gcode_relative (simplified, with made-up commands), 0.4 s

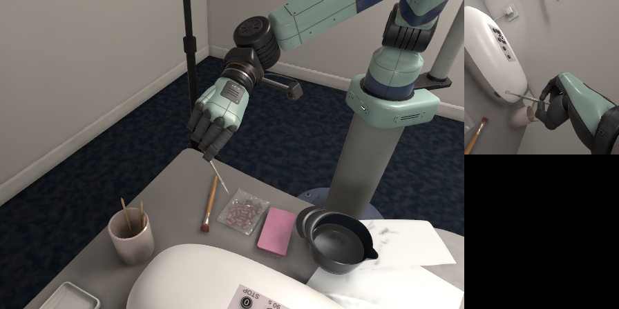R 684 329 196, 55 18 -81, 31 86 40, 0, tips 17 36 106, 19 53 108, 7 45 63, -10 43 56, -22 42 51. Camera 761 732 573, -22 -71 -67, -96 28 2

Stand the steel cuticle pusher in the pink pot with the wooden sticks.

G91 G1 X54.3 Y7.5 Z14.3 A-14.5 B-7.8 C1.9 S0.1
